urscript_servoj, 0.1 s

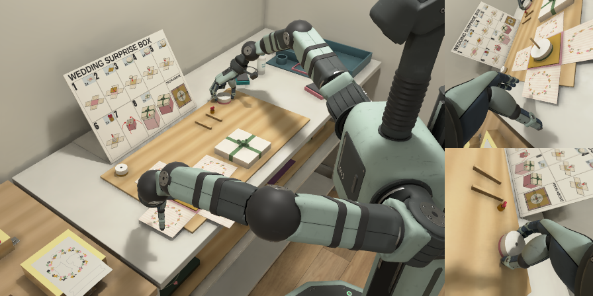R joints 140 61 -50 60 -48 -31 -44, 376 -670 25, 0 -1 -100, 100 9 0, 49, tips 13 8 105, 20 70 105, 5 69 105, -8 34 56. L joints 112 11 57 70 26 -34 -83, 577 -28 92, 0 0 -100, -25 97 0, 81, tips 13 10 103, 18 -89 104, 3 -89 105, -11 -90 102. Torso joints 635. Base. Camera 468 718 880, -5 -78 -62, -100 6 1
servoj([2.4487, 1.0693, -0.8747, 1.0415, -0.8321, -0.5376, -0.7669]) # right
rq_move(100) # right
set_thumb([0.013, 0.008, 0.105]) # right
set_index([0.020, 0.070, 0.105]) # right
set_middle([0.005, 0.069, 0.105]) # right
set_ring([-0.008, 0.034, 0.056]) # right
servoj([1.9616, 0.1834, 0.9896, 1.2187, 0.4575, -0.5876, -1.4533]) # left
rq_move(0) # left
set_thumb([0.013, 0.010, 0.103]) # left
set_index([0.018, -0.089, 0.104]) # left
set_middle([0.003, -0.089, 0.105]) # left
set_ring([-0.011, -0.090, 0.102]) # left
set_torso([0.635])
set_base([0.000, 0.000, 0.0000])

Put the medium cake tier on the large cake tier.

rq_move(147) # right
set_thumb([0.013, 0.007, 0.105]) # right
set_index([0.020, 0.071, 0.105]) # right
set_middle([0.005, 0.068, 0.105]) # right
set_ring([-0.008, 0.034, 0.055]) # right
set_base([0.000, 0.000, 0.0002])
